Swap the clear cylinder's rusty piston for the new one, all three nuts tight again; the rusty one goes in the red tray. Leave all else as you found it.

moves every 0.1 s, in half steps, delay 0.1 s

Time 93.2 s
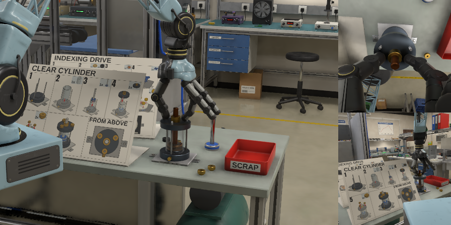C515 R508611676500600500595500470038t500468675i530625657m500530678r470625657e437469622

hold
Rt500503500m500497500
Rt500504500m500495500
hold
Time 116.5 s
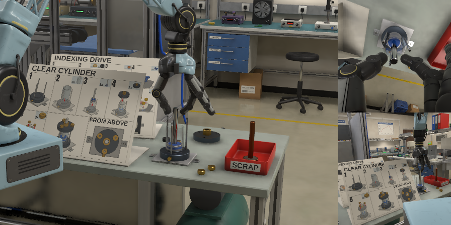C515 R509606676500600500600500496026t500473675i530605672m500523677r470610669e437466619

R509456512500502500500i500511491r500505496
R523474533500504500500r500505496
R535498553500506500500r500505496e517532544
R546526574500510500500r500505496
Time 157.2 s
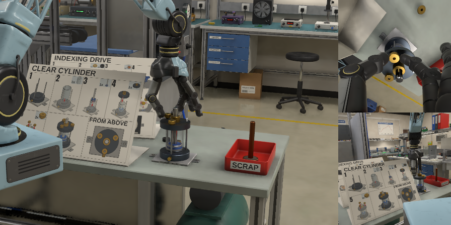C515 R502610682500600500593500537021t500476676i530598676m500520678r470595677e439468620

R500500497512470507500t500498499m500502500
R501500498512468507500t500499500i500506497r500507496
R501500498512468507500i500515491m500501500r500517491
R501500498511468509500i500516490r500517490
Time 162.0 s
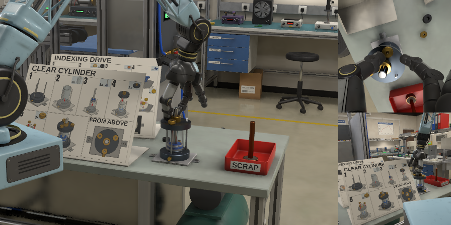C515 R507611683481597513559501580030t500467677i530624657m500521677r470625657e457471611

R450500509t500515497
R445500460t500518496
R474498439t500509497
R513498454t500501500
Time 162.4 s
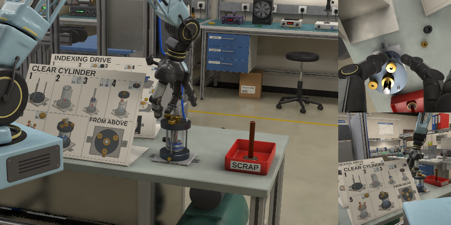C515 R499611687482597513559501581026t500473676i530624657m500523678r470625657e453468610

R537502468t500497501
R546502467t500496501
R551500497t500497501m500489498
R548502540m500485497
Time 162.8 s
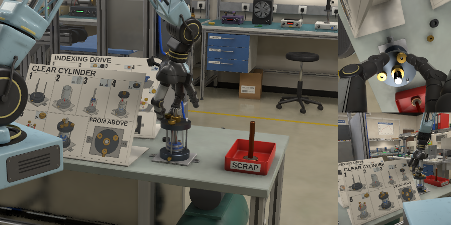C515 R502611678482597514559499581034t500477675i530624657m500534680r470625657e454467606

R522502556m500493498
R494502541m500499500
R476498540m500502500
R466502547t500510498
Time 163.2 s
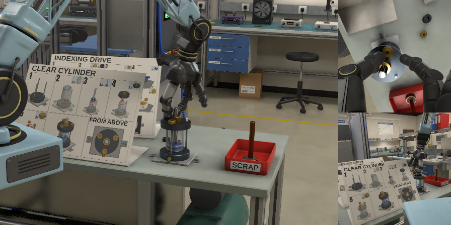C515 R507611684481597513559501580030t500467678i530624657m500521678r470625657e457471610

R460502525t500515497
R464500485t500518496
R476498469t500513496
Rt500502499
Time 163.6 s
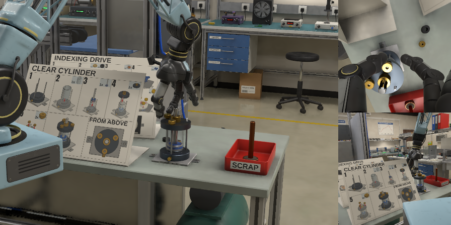C515 R500611687482597513559500581024t500475676i530624657m500523678r470625657e454469611

Rt500497501
hold
Rt500496501
hold
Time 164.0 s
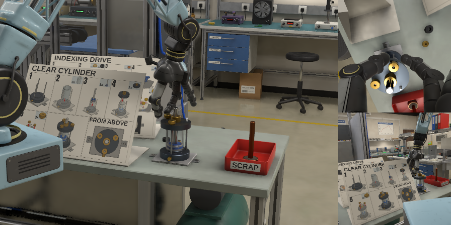C515 R499611685482597514559500580021t500478675i530624657m500523678r470625657e453468610

R497500498
R487500485
R481500472
R499500469
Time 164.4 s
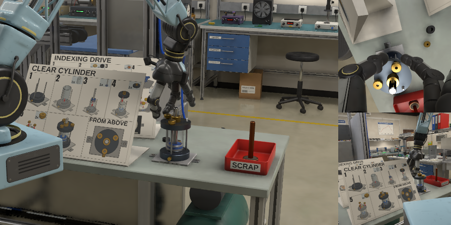C515 R497611683482597513559500580024t500475676i530624657m500523678r470625657e453468609

R524500473
R538500471
R547500466
R551500497m500489497e517516514
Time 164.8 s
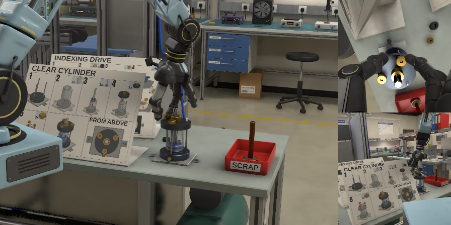C515 R500611679482597514559499581036t500475676i530624657m500534680r470625657e453466606

R546502539m500485497
R522502556m500493498
R494500541m500499500
R476498540m500502501
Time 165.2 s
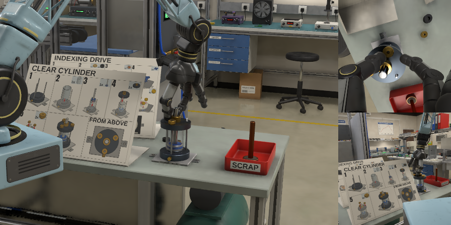C515 R507611683481597513559501581028t500470677i530624657m500521677r470625657e457471610

R466502544t500509498
R450504509t500514498
R446502458t500517497
R472498438t500509498
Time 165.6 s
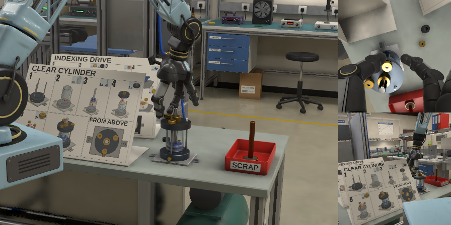C515 R501611688482597513559501581029t500470677i530624657m500523678r470625657e454470612

R512498456t500501500
R536504470t500497501
R546502467
R552500495m500489497
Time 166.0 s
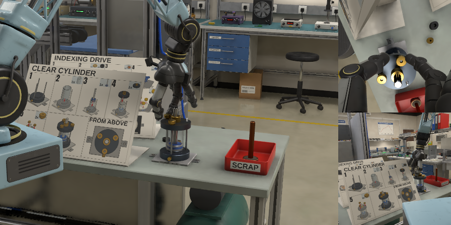C515 R500611679482597514559499581034t500477676i530624657m500534681r470625657e453466607

R549502538m500485496
R522502556t500499500m500493498
R492500542m500499500
R476500540t500506498m500502501
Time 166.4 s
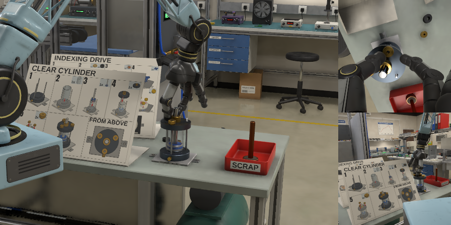C515 R507611683481597513559501580030t500468678i530624657m500521677r470625657e457471610

R466502544t500510498
R450502509t500515496
R445502460t500517496
R472498438t500509497
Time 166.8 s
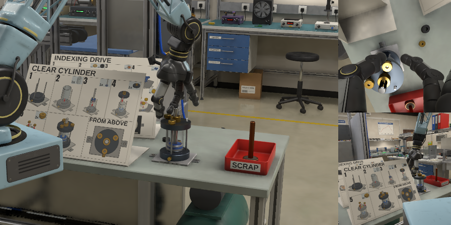C515 R501611688482597513559501581029t500471677i530624657m500523678r470625657e454470612

R512498456t500501500
R537502468t500497501
R547502466
R552500495t500497501m500489497
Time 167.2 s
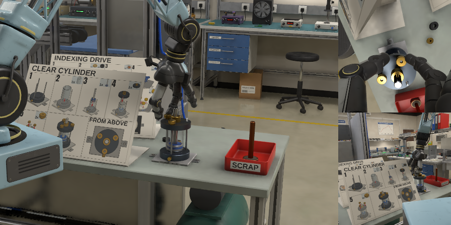C515 R500611679482597514559499581034t500477675i530624657m500534681r470625657e453466607

R548500540m500485496
R522502556m500493498
R492502542m500499500
R476498540t500506499m500502501
